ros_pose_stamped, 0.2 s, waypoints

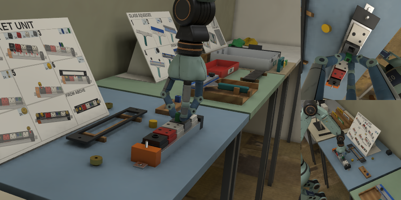R 349 -106 863, 2 2 -100, -100 9 -2, 11, tips 0 -23 146, 7 5 145, -6 5 146. Base. Camera 28 750 1145, 42 -87 -26, -89 -45 6
pose: {position: {x: 0.3486, y: -0.1059, z: 0.8630}, orientation: {x: -0.675, y: 0.738, z: 0.001, w: 0.013}}
gripper: {position: 0.0105}
thumb: {thumb_x: 0.0000, thumb_y: -0.0232, thumb_z: 0.1460}
index: {index_x: 0.0072, index_y: 0.0046, index_z: 0.1455}
middle: {middle_x: -0.0063, middle_y: 0.0051, middle_z: 0.1457}
base: {forward: 0.0000, left: 0.0000, turn_left: 0.000}

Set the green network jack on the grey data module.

pose: {position: {x: 0.3487, y: -0.1059, z: 0.8602}, orientation: {x: -0.675, y: 0.738, z: 0.001, w: 0.013}}
gripper: {position: 0.0000}
thumb: {thumb_x: 0.0000, thumb_y: -0.0226, thumb_z: 0.1470}
index: {index_x: 0.0071, index_y: 0.0036, index_z: 0.1475}
middle: {middle_x: -0.0073, middle_y: 0.0036, middle_z: 0.1472}
